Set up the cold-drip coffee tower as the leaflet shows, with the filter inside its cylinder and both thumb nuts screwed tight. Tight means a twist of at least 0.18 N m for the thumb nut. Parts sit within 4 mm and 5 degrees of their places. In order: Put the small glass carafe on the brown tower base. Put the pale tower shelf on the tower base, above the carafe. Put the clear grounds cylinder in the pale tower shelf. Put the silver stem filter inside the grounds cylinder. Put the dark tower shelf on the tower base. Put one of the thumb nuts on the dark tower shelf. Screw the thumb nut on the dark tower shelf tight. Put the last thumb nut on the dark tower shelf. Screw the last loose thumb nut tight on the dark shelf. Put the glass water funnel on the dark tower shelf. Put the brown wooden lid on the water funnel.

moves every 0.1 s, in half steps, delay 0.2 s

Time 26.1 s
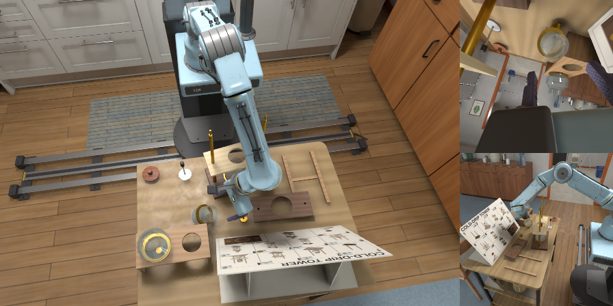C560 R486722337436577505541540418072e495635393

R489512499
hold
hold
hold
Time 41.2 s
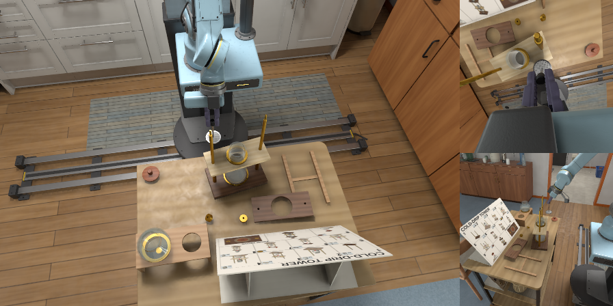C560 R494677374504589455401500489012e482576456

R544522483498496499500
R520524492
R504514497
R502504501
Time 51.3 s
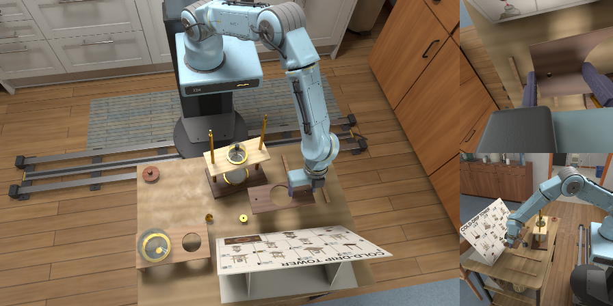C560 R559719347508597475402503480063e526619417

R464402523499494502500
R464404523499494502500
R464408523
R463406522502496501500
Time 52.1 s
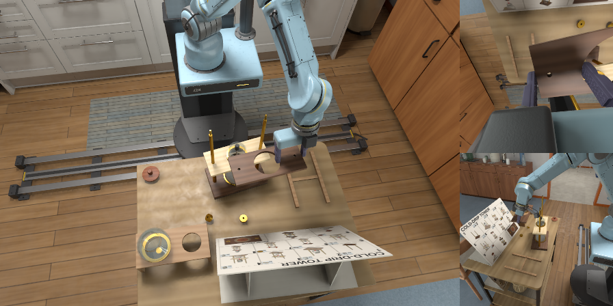C560 R543678358508597475404500472063e508591436

R452438543501494503500
R454458549
R461478543
R472494531501500498500
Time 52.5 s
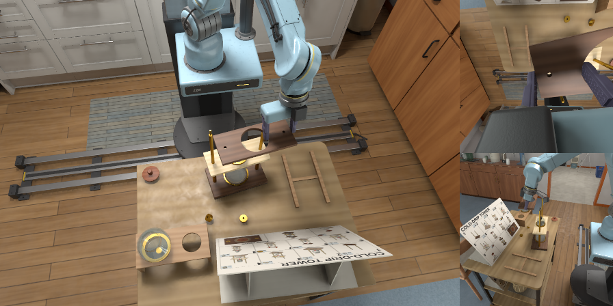C560 R533664367508597475405499468063e497582448

R487502514
hold
hold
R502500501
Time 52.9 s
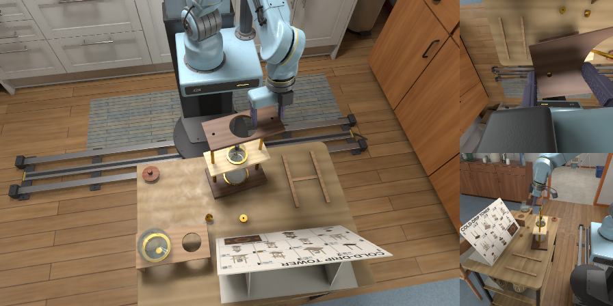C560 R529663371509597476405500468063e494580451

hold
hold
hold
R495500511
R491500522
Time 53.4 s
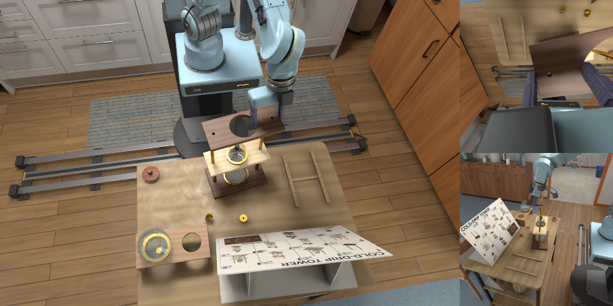C560 R529663371509597476405500468063e494580451

R490502531
R489504532
R490510524
R495512511
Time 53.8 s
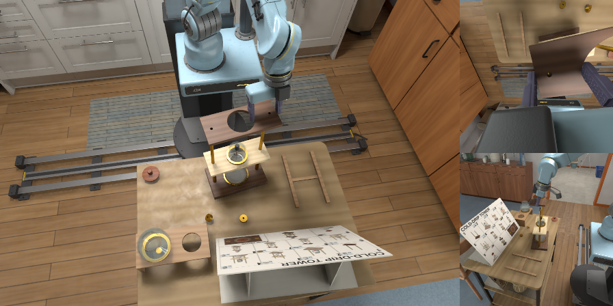C560 R527664378509597476405500468063e492578456

R498510504
hold
hold
hold
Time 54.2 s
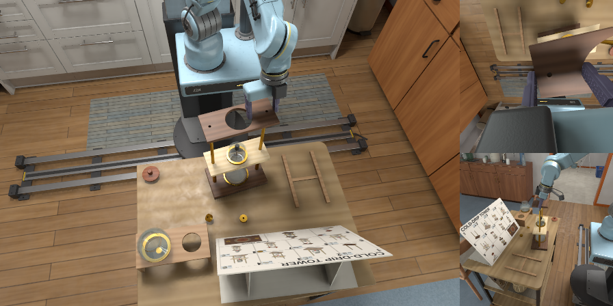C560 R526666379509597476405500468063e491578456

R501504498
R503512499
R503516499
R500516500
R497510501
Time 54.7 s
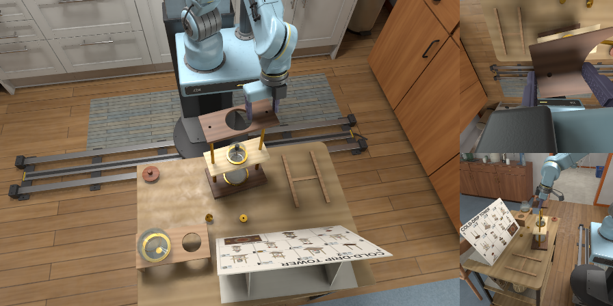C560 R527667379509597476405500468063e492578455

hold
R500500500
hold
R500500500500500500500
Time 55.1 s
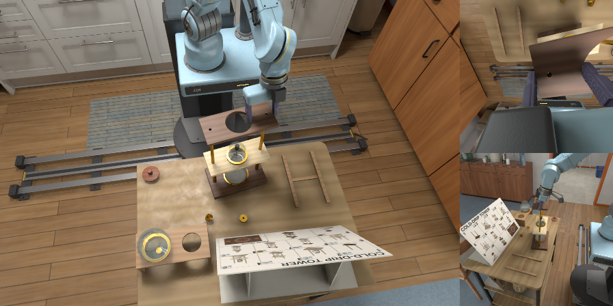C560 R526669379509597476405500468063e492578455

R500500500
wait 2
R500508500
R500518500
R500520500
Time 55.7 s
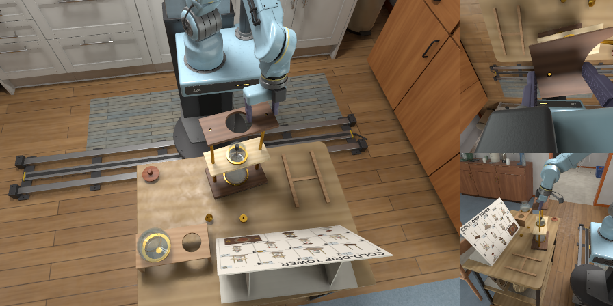C560 R526669379509597476405501468063e493578454

R500514500
R500508500
hold
hold
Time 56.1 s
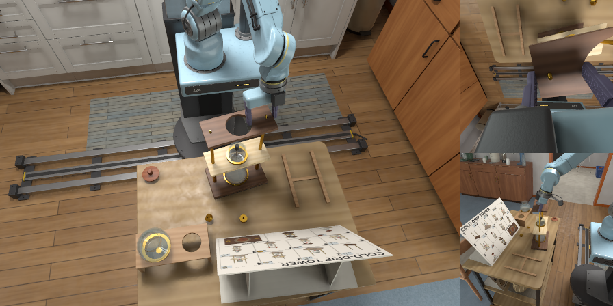C560 R527673379509597476405501468063e493579453

R498502499500500500514
hold
hold
R500500500
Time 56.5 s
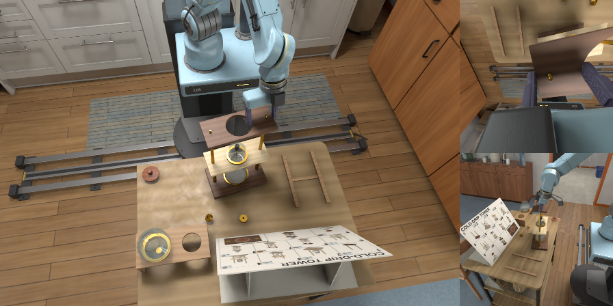C560 R526673379509597476405501468070e493579453

hold
hold
R503492504
R504484506
R503472508
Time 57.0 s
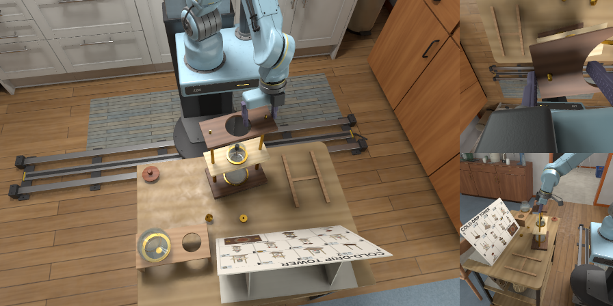C560 R527672379509597476405501468072e493579453

R500466509
R498470508
R499478506
R499488502
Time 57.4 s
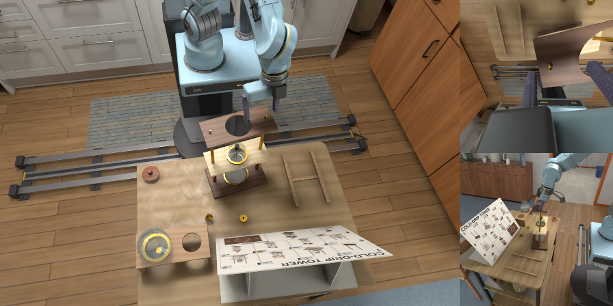C560 R527666381509597476405501468072e491577457

hold
hold
hold
hold
B500494500
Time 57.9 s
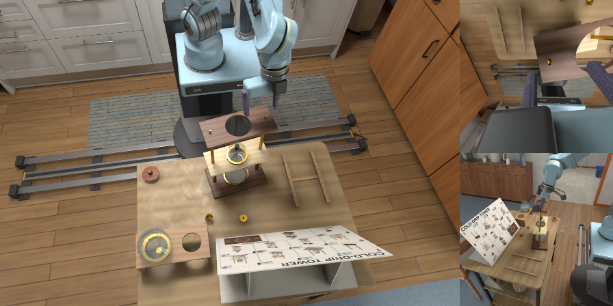C560 R527665381509597476405501468072e490577458

B500485500
B500474500
B500464500
B500455500
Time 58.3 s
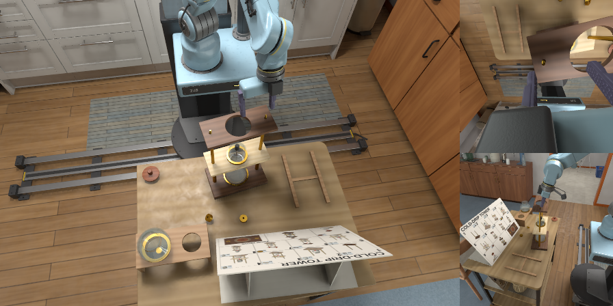C560 R521665380509597476405500468072e484577457

B500447500
B500441500
B500439500
B500436501
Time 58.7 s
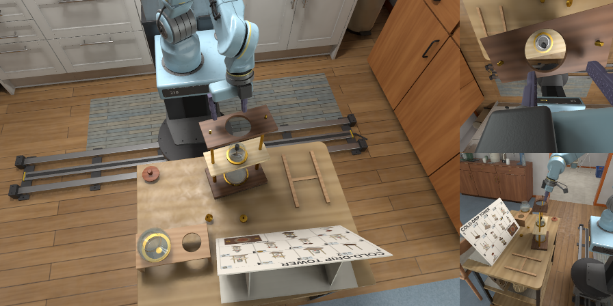C560 R495665376509597476405501468072e463577454

B500436501
B500437500
B500441500
B500447500
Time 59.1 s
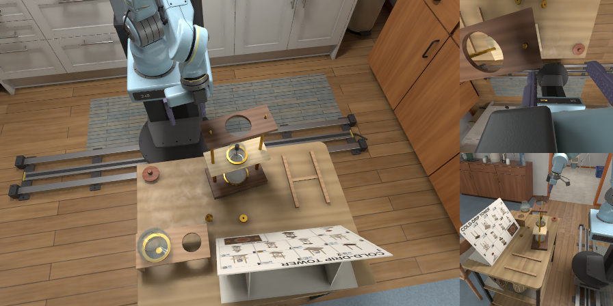C560 R468665372509597476405501468072e435577449

B500455500
B500463500
B500473500
B500483500
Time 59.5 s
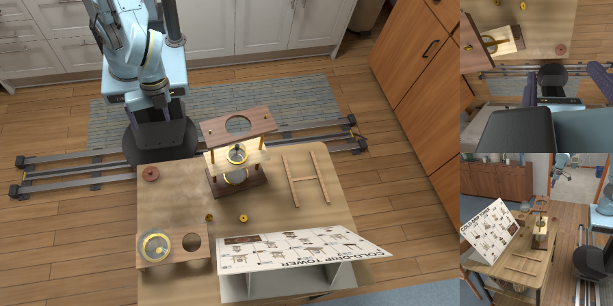C560 R450665369509597476405501468072e415577446

hold
hold
hold
hold
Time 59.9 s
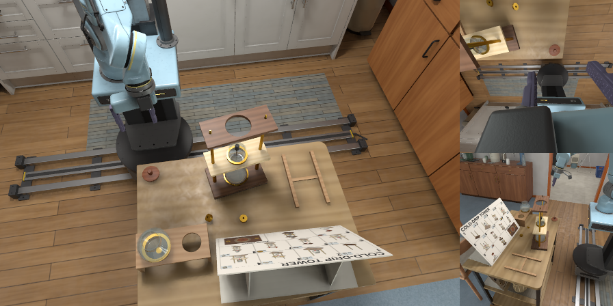C560 R447665369509597476405501468072e410577445

hold
hold
R502486492497508496500
R504474478495518493470
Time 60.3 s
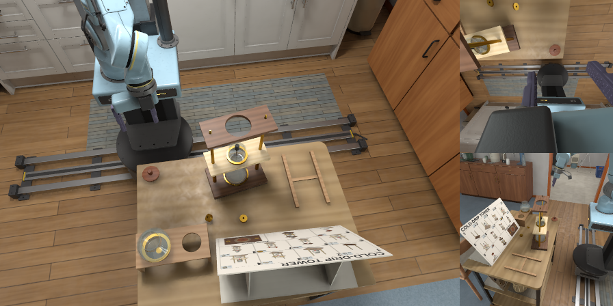C560 R447665369509597476405501468072e410577445

R510480456493526488500
R519498434492532485500
R524526418494540481500
R528550416497544479500
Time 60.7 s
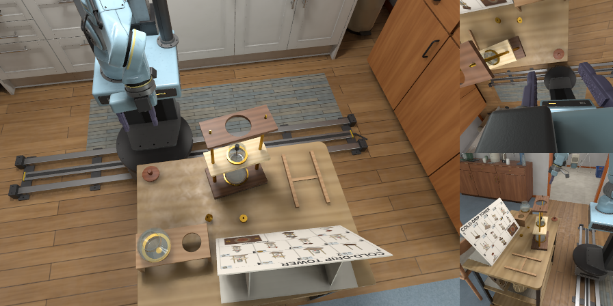C560 R449662360512594469401507486048e413578442

R528568420500544478500
R528576429502544477500
R529582436505544476500
R531586442508542475500
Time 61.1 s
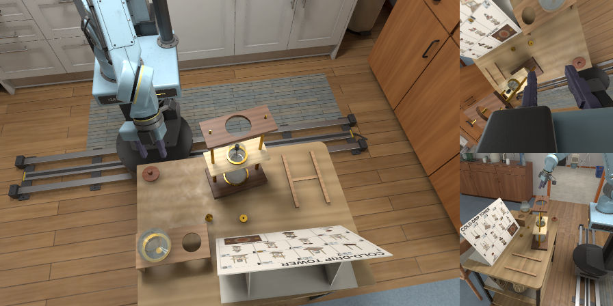C560 R455675342516592465405524518042e422587427

R534588448510542474500
R537588451513544473500
R543590457515542474500
R547592463519544474500
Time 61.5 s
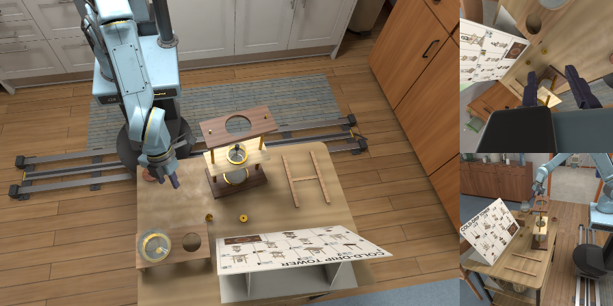C560 R462694330522591466422538550042e429601411

R551592469522544473500
R558590477527542473500
R567588486531540473500
R573582496534540472500
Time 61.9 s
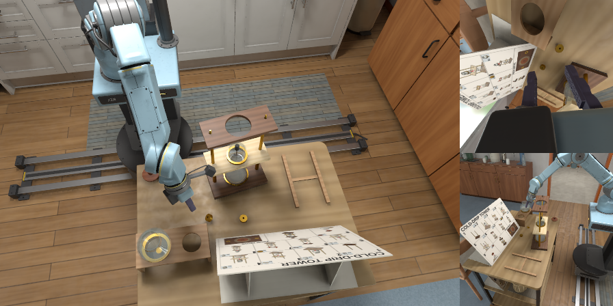C560 R474714323530591473451539578042e436618399

R578580505537538474500
R580576510539536475500
R580568514539534479500
R574560518538530481500
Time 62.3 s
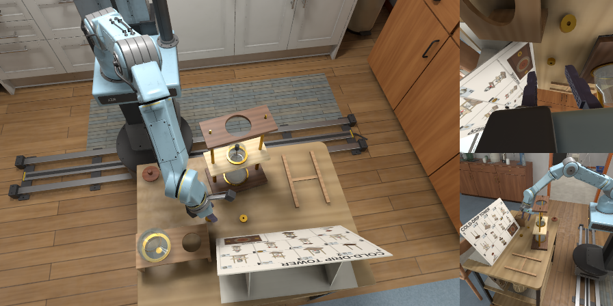C560 R492733323543590489486519597042e443638391

R557548516528522487500
R533532510518514491500
R518514504509506495500
hold
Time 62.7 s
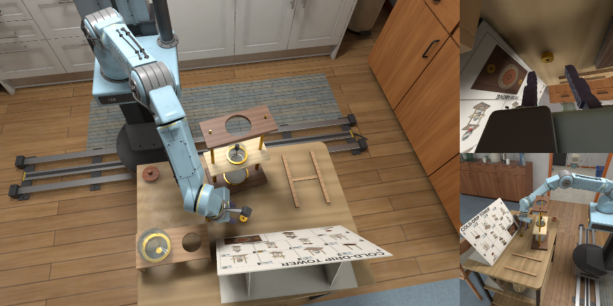C560 R502741326549587498501501600042e448653389

hold
hold
hold
hold
hold
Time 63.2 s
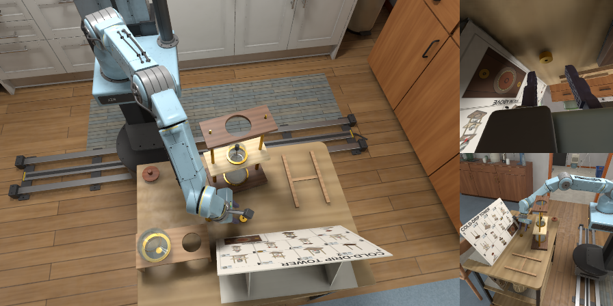C560 R503742326550587499502500600042e448654389

R511518501500502500500
R521536503
R526546506
R524542505501500498500
R518532504
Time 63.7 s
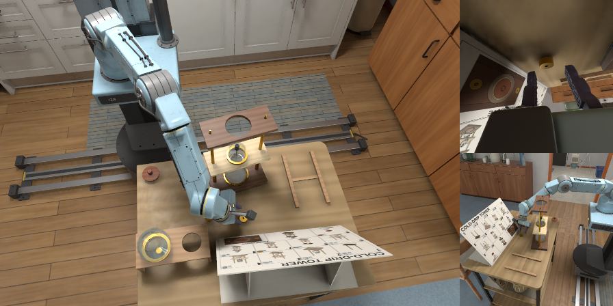C560 R506748327550587499502500600042e450660389

R510516503
R504504502
hold
hold
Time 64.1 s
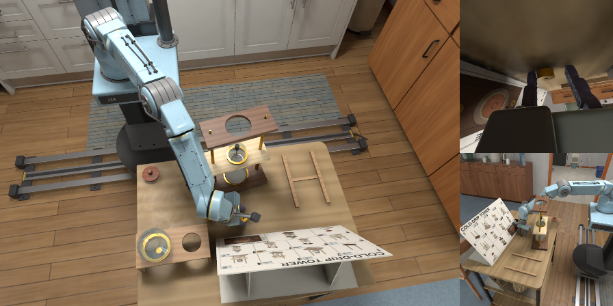C560 R509753327550586499502500600042e451665389

R500500500500500500474
hold
hold
hold
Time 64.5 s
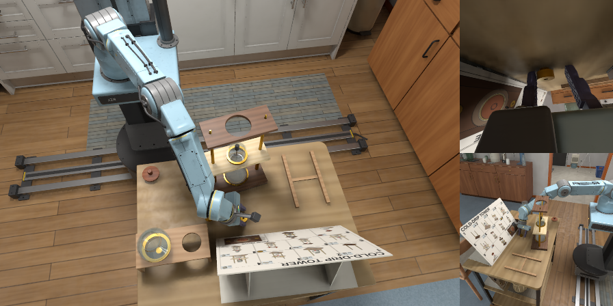C560 R509753327550586499502500600028e451665389

hold
hold
hold
hold
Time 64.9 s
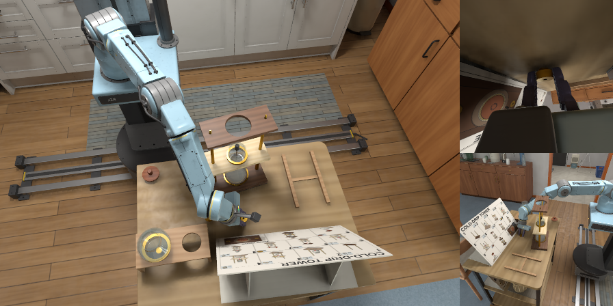C560 R509753327550586499502500600024e451665389

R500486500
R500474500
R500470500
R500476500
R500486500
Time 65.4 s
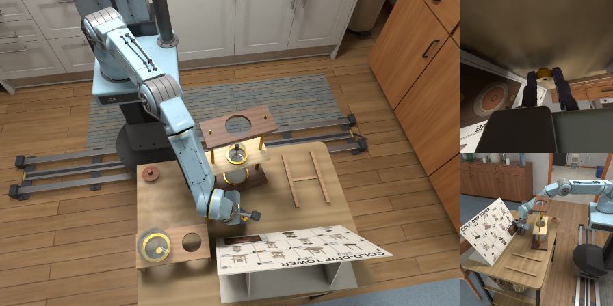C560 R509748327550586499502500600024e451662389

hold
hold
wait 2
R495482497500496496500
R490460493502492492500
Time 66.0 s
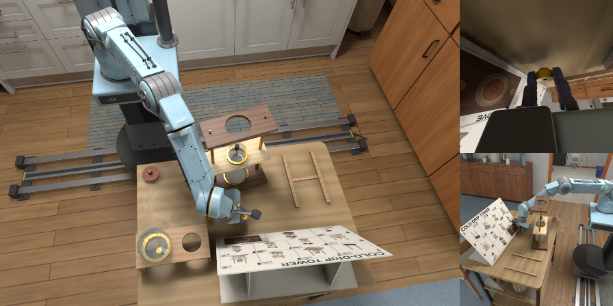C560 R509747327550586499502500600024e451660390

R482434487501492494500
R479416483500494496500
R486398487
R499396493499500502500
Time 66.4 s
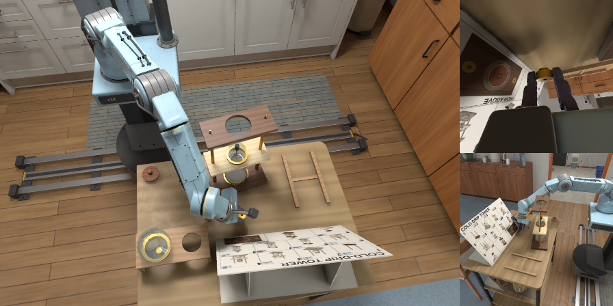C560 R506736325554584502498499600024e446652388

R511392501
R514394507500502504500
R518394513501504503500
R522396519501504503500
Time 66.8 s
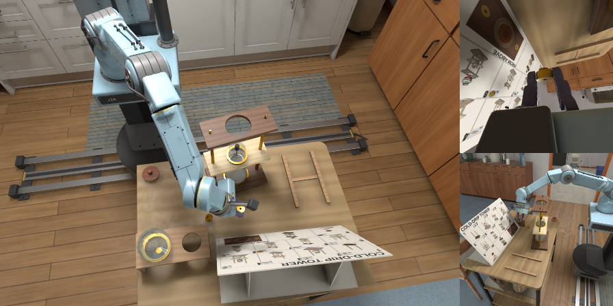C560 R507713324554584501497500600024e446639393

R523400525501504503500
R526402528501504503500
R525404539499504502500
R526408548499504502500
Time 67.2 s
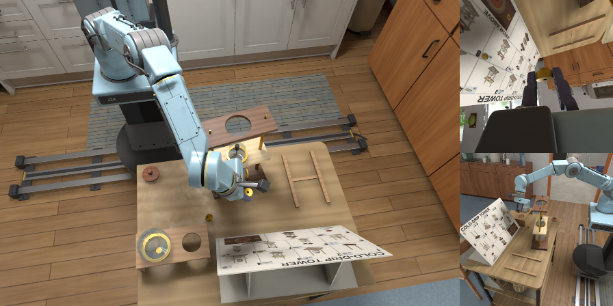C560 R512688330552586500501499600024e448627400

R527416560
R526426570501502503500
R521438584
R519450594
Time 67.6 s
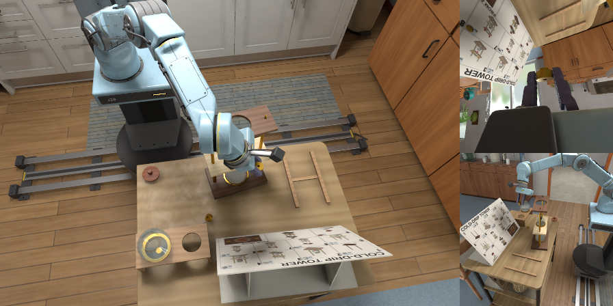C560 R517671340551586499503500600024e449614412

R517468597
R515480601
R511496592
R506508574500498500500
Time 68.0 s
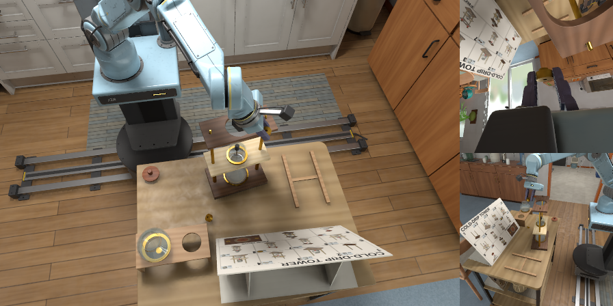C560 R521662361550586499503500600024e448600429

R504518542
R502522519
R500518504
hold
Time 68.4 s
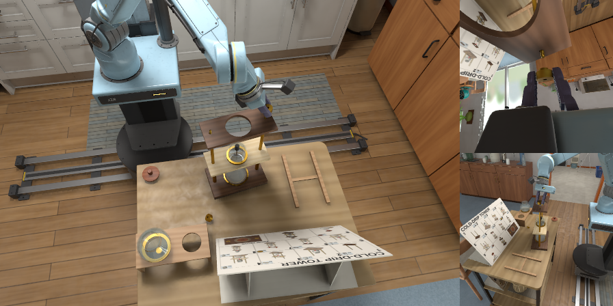C560 R523664374550586499503500600024e447596435

hold
hold
hold
hold
hold
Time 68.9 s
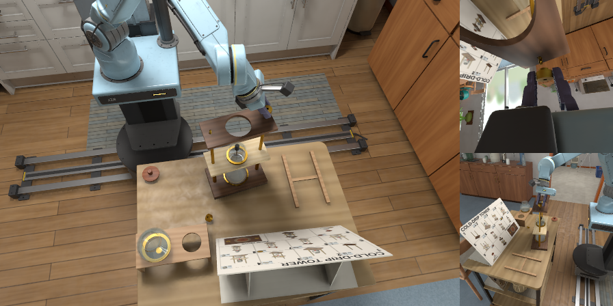C560 R523665375550586499503500600024e447596435

R497506496
R496512494
R497516496
R498514499
R498510499
hold
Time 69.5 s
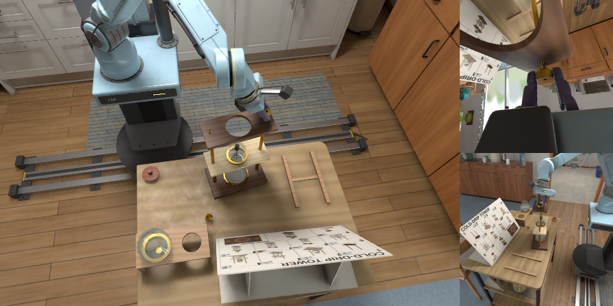C560 R522668374550586499502500600024e447597434

hold
hold
R499502497
hold
R499502497
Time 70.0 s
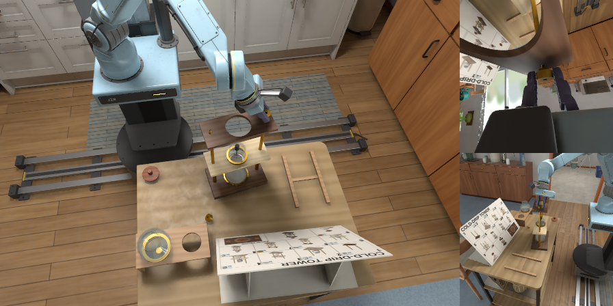C560 R522669374550586499502500600024e448597434

R499502497499500502514
R499500497500500500509
R499500497500500500500
hold
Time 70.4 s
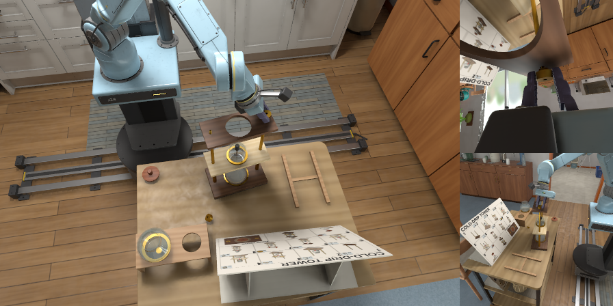C560 R522669374550587499503500600031e448597434

R501500503499500502500
R501500498500500513500
R501498494502500528500
R500500496500500536500
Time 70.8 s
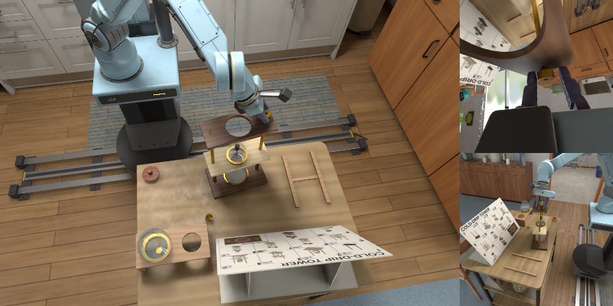C560 R522669373547588499503500600033e449598434

R499502497500500536500
R497502501500500536500
R498504499500500536500
R500502500501500534500
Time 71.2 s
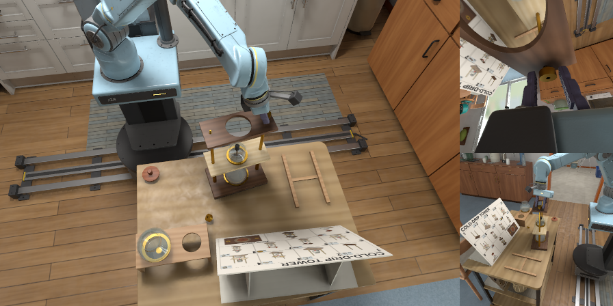C560 R522669373525597500502500600033e458606434

R498504499500500531500
R498504499499500520500
hold
hold
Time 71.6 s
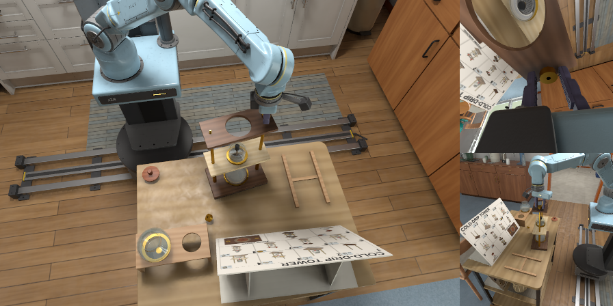C560 R521670373501600500502500600033e465614432

hold
hold
hold
R510500503502452501500
R517502506502406501500
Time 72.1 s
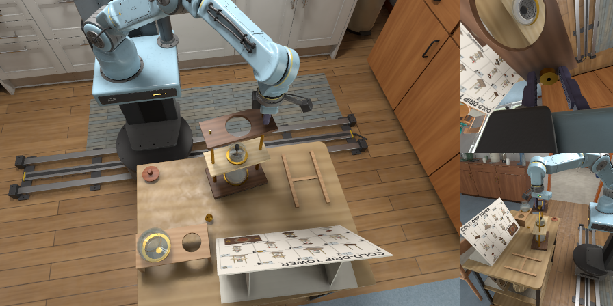C560 R521670373500600500502500600033e465615432

R517502506500390500500
R514498509500392500500
R511498510501392498500
R508502511501390498500
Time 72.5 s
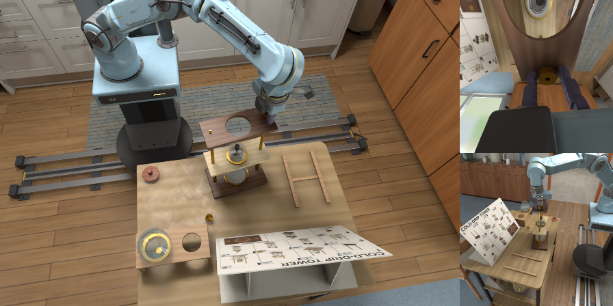C560 R525670374499600500432500573033e464616428

R505500513500386500500
R501500516500390500500
R499500515500388500500
R496498513500386500500
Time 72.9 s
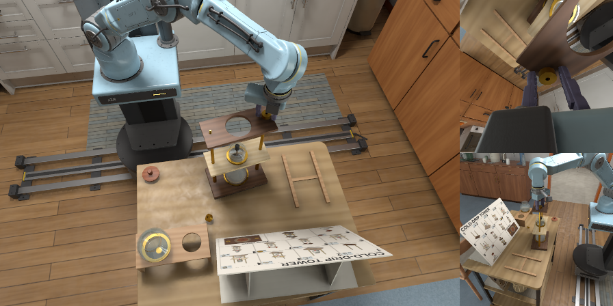C560 R526670377500600500400500509033e461614427

R493500514500388500500
R489500513500388500500
R488500510502392501500
R488500505502392501500
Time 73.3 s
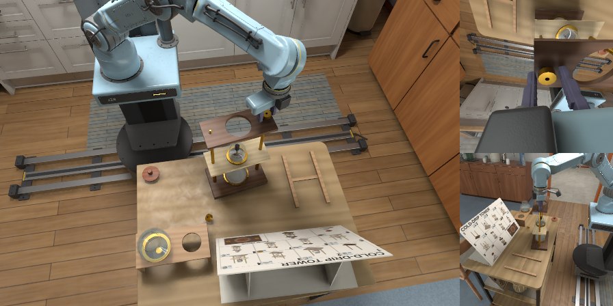C560 R524670380500600500436500423033e457610425

R488500503501392498500
R486500502501392498500
R486498497500396500500
R487500494500396500500
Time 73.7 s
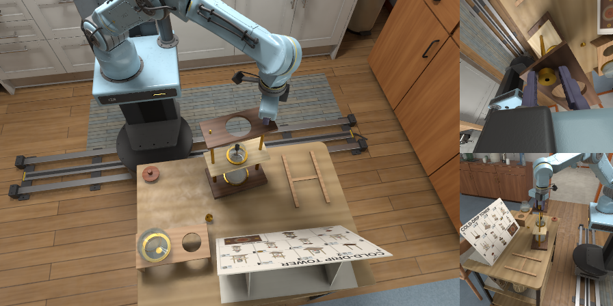C560 R522670381500600500502500400033e452608422

R487500494501396498500
R488500492501396498500
R493500488500398500500
R498500486500400500500
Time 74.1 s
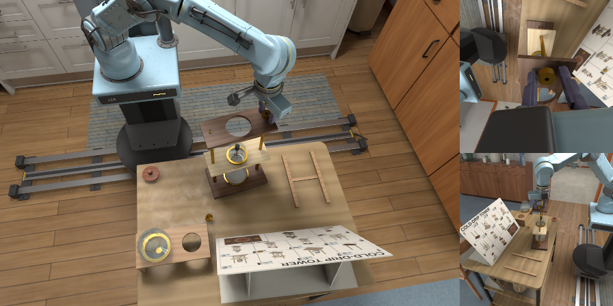C560 R519670380500600500573500431033e448608418

R503500488500408500500
R502500492500446500500
R501502498502480501482
R501500498
